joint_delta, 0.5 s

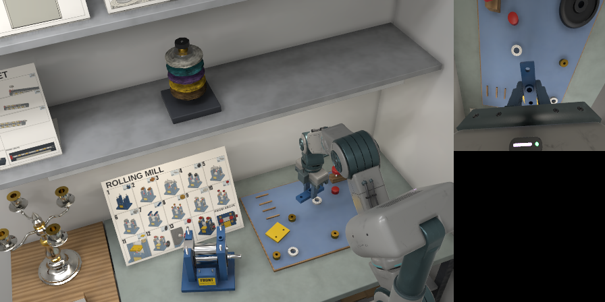R joints -9 35 -14 99 10 47 66, 586 -13 139, 0 -1 -100, -97 -25 0, 26. Torso joints 579. Base. Camera -441 553 1417, 71 -20 -68, -33 -94 -6

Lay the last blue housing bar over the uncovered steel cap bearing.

R371454547486450551514474 B500500500
